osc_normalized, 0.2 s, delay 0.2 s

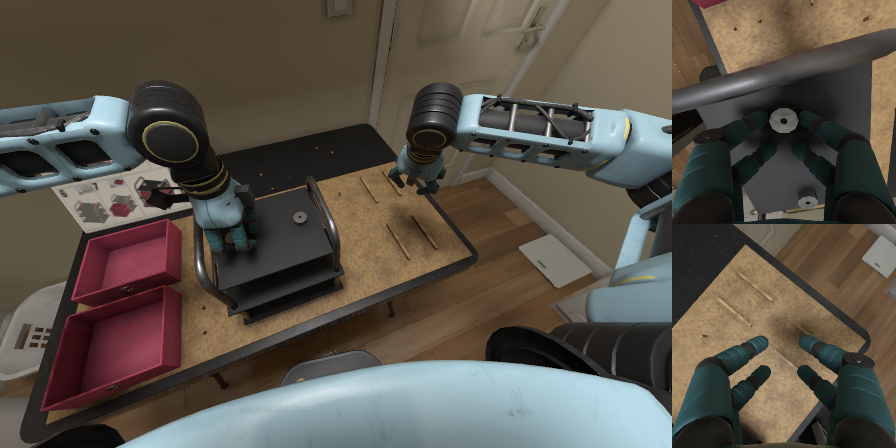R 471 -271 207, 33 -27 -91, -64 -77 0, 30, tips 18 -23 131, 19 23 131, -19 23 131, -19 -23 131. L 375 113 228, 0 0 -100, 100 -9 0, 29, tips 19 22 131, 19 -24 131, -19 -16 129, -19 16 129. Base. Camera 124 -15 582, 57 -11 -82, -19 -98 0

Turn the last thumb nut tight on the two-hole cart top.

[0.000, 0.000, 0.000, 0.000, 0.000, 0.000, 0.46, 0.000, 0.000, 0.000, 0.000, 0.000, 0.000, 0.000, 0.000, 0.000, 0.000, 0.000, 0.000, 0.029, 0.022, -0.001, 0.000, 0.001, 0.484, 0.36, 0.000, 0.000, 0.000, 0.000, 0.000, 0.000, 0.000, -0.006, -0.001, 0.000, 0.000, 0.000, 0.000, 0.000, 0.000]
